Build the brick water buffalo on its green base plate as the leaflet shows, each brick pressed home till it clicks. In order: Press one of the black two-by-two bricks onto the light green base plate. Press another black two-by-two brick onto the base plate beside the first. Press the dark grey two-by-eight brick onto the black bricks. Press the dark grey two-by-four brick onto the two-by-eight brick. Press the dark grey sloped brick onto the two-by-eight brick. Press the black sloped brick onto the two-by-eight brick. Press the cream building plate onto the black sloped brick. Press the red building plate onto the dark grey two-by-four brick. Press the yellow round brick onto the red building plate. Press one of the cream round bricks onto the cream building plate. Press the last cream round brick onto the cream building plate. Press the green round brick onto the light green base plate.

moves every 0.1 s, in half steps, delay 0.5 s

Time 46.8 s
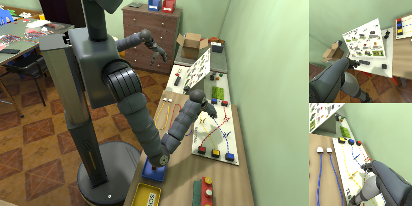C542 R576666412500600500588500547096t515488623i521606624m504606625r487607622l472604602e512657345 L515643519500600500412500453096t515512623i521394624m504394625r487393622l472396602e430632541

hold
E492499
E471496
E440493
E407489
E378485
E357482
E346480
E345480
E356482
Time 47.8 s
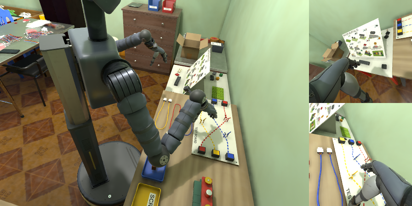C542 R576666412500600500588500547096t515488623i521606624m504606625r487607622l472604602e512657345 L515643519500600500412500453096t515512623i521394624m504394625r487393622l472396602e430632541

E376485
E405488
E440493
hold
hold
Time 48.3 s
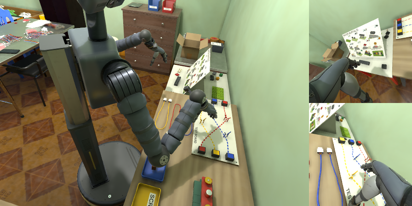C542 R576666412500600500588500547096t515488623i521606624m504606625r487607622l472604602e512657345 L515643519500600500412500453096t515512623i521394624m504394625r487393622l472396602e430632541

hold
hold
hold
hold
hold
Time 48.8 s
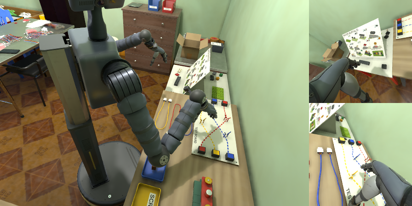C542 R576666412500600500588500547096t515488623i521606624m504606625r487607622l472604602e512657345 L515643519500600500412500453096t515512623i521394624m504394625r487393622l472396602e430632541

R500494500e500494500 L500494500e500494500
R500480500e500480500 L500480500e500480500
R500462500e500464500 L500462500e500464500
R500450500e502454501 L498450499e502454501
R500442500e506452501 L498444499e506452501
R500450500e504456500 L500450500e503456502
R500458500e500458500 L500458500e502458501
R500460500e498458499 L500460500e500458500
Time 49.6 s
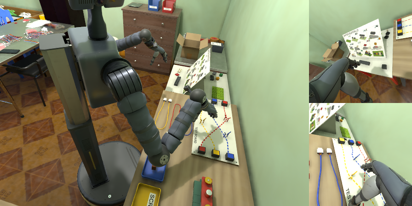C542 R576664412500600500588500547096t515488623i521606624m504606625r487607622l472604602e512656345 L516641519500600500412500453096t515512623i521394624m504394625r487393622l472396602e430630541

R500458500e498458499 L500458500e500458500
R498462499e497460498 L500462500e498460499
R498476499e492464497 L500474500e492466497
R500490500
hold
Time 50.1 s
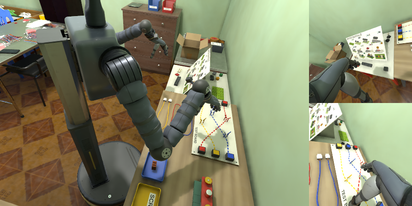C542 R576650412500600500588500547096t515488623i521606624m504606625r487607622l472604602e513641346 L515627519500600500412500453096t515512623i521394624m504394625r487393622l472396602e431616541

hold
hold
hold
hold
B500500497
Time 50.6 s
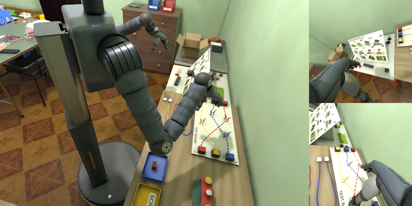C542 R576643412500600500588500547096t515488623i521606624m504606625r487607622l472604602e512634345 L515620519500600500412500453096t515512623i521394624m504394625r487393622l472396602e430609541

B499500493
B498500488
B497500484
B496500480
B496500475
L501500498 B495500471
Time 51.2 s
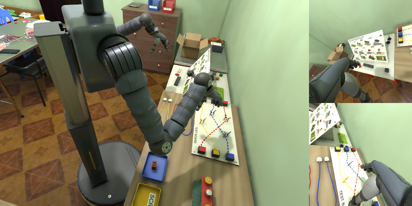C542 R576643411500600500589500546096t515488623i521606624m504606625r487607622l472604602e512635345 L516620519500600500411500454096t515512623i521394624m504394625r487393622l472396602e431609541

R501500498 B494500467
B494500464
B493500459
B492500455
B492500451
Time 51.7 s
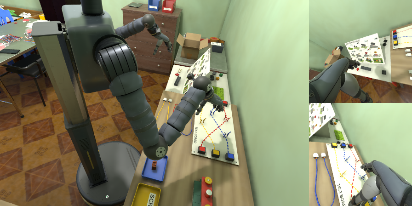C542 R574643402500600500591500541096t515488623i521606624m504606625r487607622l472604602e506635340 L521620513500600500409500459096t515512623i521394624m504394625r487393622l472396602e437609540

B492500448
B491501445
R498500499 L501500498 B489501441
B489501438
B489501435
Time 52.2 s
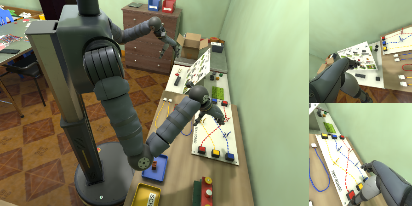C542 R568643381500600500596500528096t515488623i521606624m504606625r487607622l472604602e492635329 L531621499500600500404500472096t515512623i521394624m504394625r487393622l472396602e451609537

B488501433
B488501430
R500500498 B488501427
B487501424
B486501422
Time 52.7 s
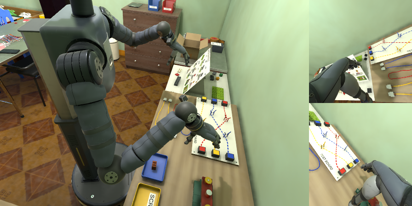C542 R551643349500600500600500505096t515488623i521606624m504606625r487607622l472604602e462635315 L543621472500600500400500495096t515512623i521394624m504394625r487393622l472396602e477610526

R498498500 B486501420
B486501418
B486501417
B486501415
B485501414
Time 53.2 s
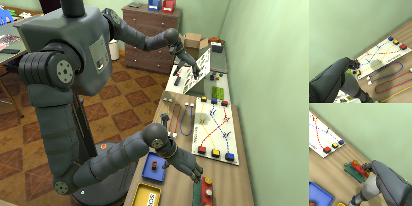C542 R527644320500600500598500481096t515488623i521606624m504606625r487607622l472604602e435635309 L548621442500600500402500519096t515512623i521394624m504394625r487393622l472396602e495610513

B485501413
L497498499 B485501412
B485502411
L500500500 B484502410
B485502411
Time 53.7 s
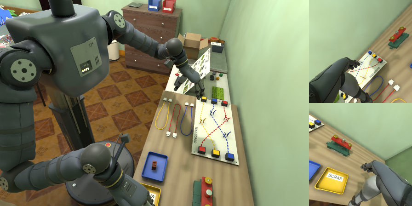C542 R483643292500600500586500449096t515488623i521606624m504606625r487607622l472604602e389635313 L543621400500600500414500551096t515512623i521394624m504394625r487393622l472396602e519610481

B485502412
B485502412
B485502412
B485502413
B485502414
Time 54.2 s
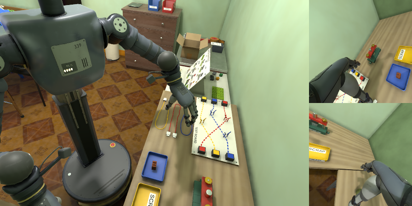C542 R438643281500600500567500426096t515488623i521606624m504606625r487607622l472604602e358635327 L527621366500600500433500574096t515512623i521394624m504394625r487393622l472396602e527610454

B485502415
B486502416
B486502418
B486502420
B487502422
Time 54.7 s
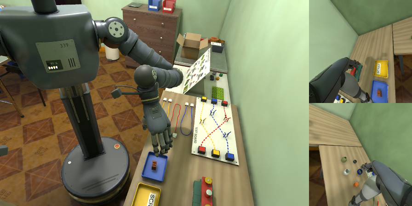C542 R383643286500600500537500407096t515488623i521606624m504606625r487607622l472604602e321635360 L496621334500600500463500593096t515512623i521394624m504394625r487393622l472396602e527610413

B487502424
L502500500 B488502425
B488502428
B489502431
B489502434
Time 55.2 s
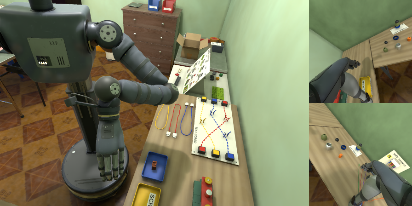C542 R343643303500600500509500400096t515488623i521606624m504606625r487607622l472604602e306635388 L465621318500600500491500600096t515512623i521394624m504394625r487393622l472396602e518610388

R502500500 B489502437
B490501440
B491501443
B491501445
L502500499 B492501448
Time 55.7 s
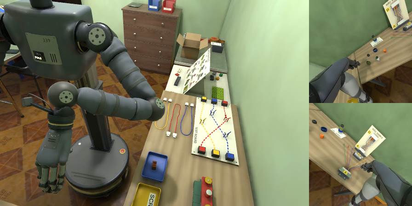C542 R307643333500600500479500402096t515488623i521606624m504606625r487607622l472604602e297635428 L428621311500600500521500598096t515512623i521394624m504394625r487393622l472396602e498610360

B493501453
B493501456
B493501460
B494501465
R502500499 B496501469
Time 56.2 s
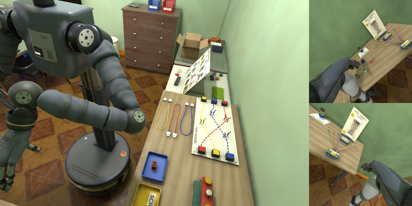C542 R289643358500600500460500408096t515488623i521606624m504606625r487607622l472604602e298635450 L404621312500600500540500592096t515512623i521394624m504394625r487393622l472396602e484610349

B496501472
B496501475
L502500499 B497501480
B498501485
R502498499 B499501489
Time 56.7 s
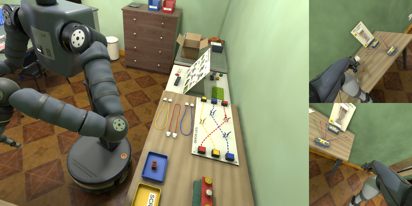C542 R279643382500600500446500416096t515488623i521606624m504606625r487607622l472604602e302635472 L384620317500600500554500584096t515512623i521394624m504394625r487393622l472396602e468610340

B499501493
R501500497 B498501497
B492501499
B481501500
B469501503
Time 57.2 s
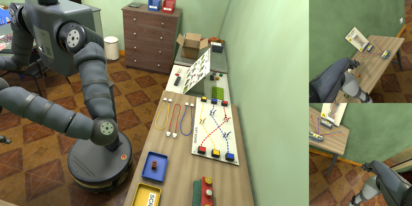C542 R275643392500600500440500420096t515488623i521606624m504606625r487607622l472604602e305635480 L375620321500600500560500580096t515512623i521394624m504394625r487393622l472396602e462609337

B458500509
B449500511
B442499510
B437499508
B434499507
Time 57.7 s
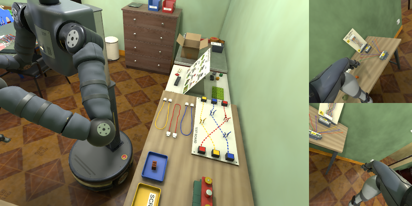C542 R276644399500600500437501422096t515488623i521606624m504606625r487607622l472604602e310635488 L374621325501600501563499578096t515512623i521394624m504394625r487393622l472396602e463609341

B432499505
B433498505
B436498504
B442498502
B449498499
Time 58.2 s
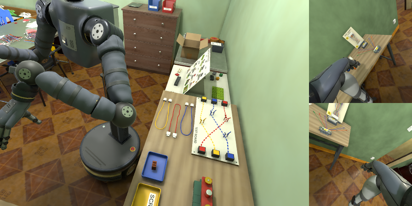C542 R293643419500600500438500422096t515488623i521606624m504606625r487607622l472604602e325635506 L391621345500600500562500578096t515512623i521394624m504394625r487393622l472396602e479609360

B458498499
B469498498
B480498497
B491498497
hold
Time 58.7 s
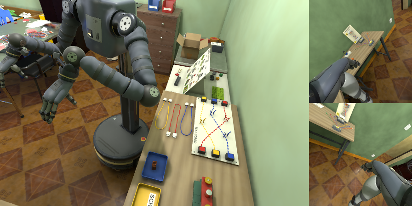C542 R315643446500600500438500422096t515488623i521606624m504606625r487607622l472604602e346635533 L414620373500600500562500578096t515512623i521394624m504394625r487393622l472396602e501609387

B500498498
B498498499
B496498500
B495498499
B495499499
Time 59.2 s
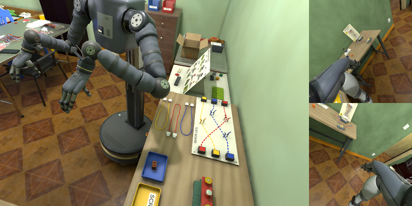C542 R325643458500600500438500422096t515488623i521606624m504606625r487607622l472604602e356635545 L423620384500600500562500578096t515512623i521394624m504394625r487393622l472396602e510609399

B495499499
B494499499
B492499499
B492499499
B491499498
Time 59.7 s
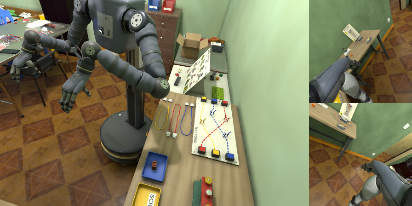C542 R325643459500600500438500422096t515488623i521606624m504606625r487607622l472604602e357635546 L424620385500600500562500578096t515512623i521394624m504394625r487393622l472396602e511609400

B491499498
B490499498
L500500500 B490499498
B489499498
B489499498
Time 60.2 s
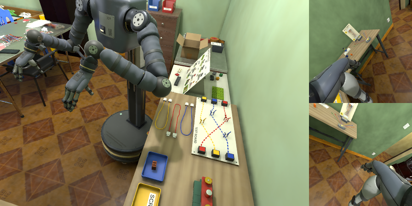C542 R327643461500600500438500422096t515488623i521606624m504606625r487607622l472604602e359635548 L426620388500600500562500578096t515512623i521394624m504394625r487393622l472396602e513609403

B489499498
B489499497
B489499497
B489499497
B490499497
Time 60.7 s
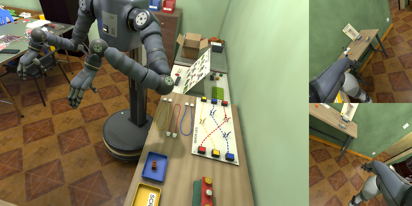C542 R330643466500600500438500422096t515488623i521606624m504606625r487607622l472604602e362635552 L429620392500600500562500578096t515512623i521394624m504394625r487393622l472396602e516609407

B490499496
B490499497
B490499497
B491499497
B491499497
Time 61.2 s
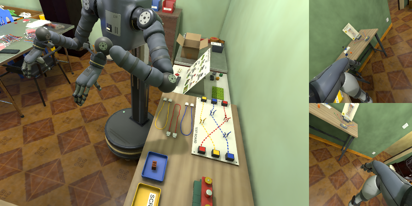C542 R334643470500600500438500422096t515488623i521606624m504606625r487607622l472604602e366635558 L433620397500600500562500578096t515512623i521394624m504394625r487393622l472396602e520609412

B492499497
B493499497
B493499497
B494499498
B495499498
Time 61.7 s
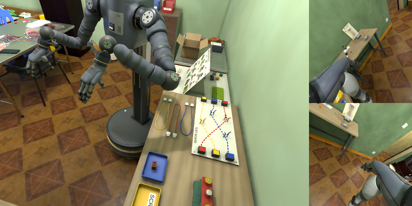C542 R337643474500600500438500422096t515488623i521606624m504606625r487607622l472604602e369635561 L436620401500600500562500578096t515512623i521394624m504394625r487393622l472396602e523609415

B496499499
hold
B498499501
hold
hold
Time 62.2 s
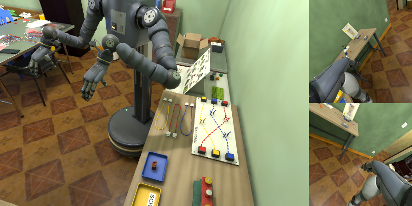C542 R340643479500600500437500422096t515488623i521606624m504606625r487607622l472604602e372635565 L438620404500600500563500578096t515512623i521394624m504394625r487393622l472396602e525609418

hold
hold
B500500500
hold
hold
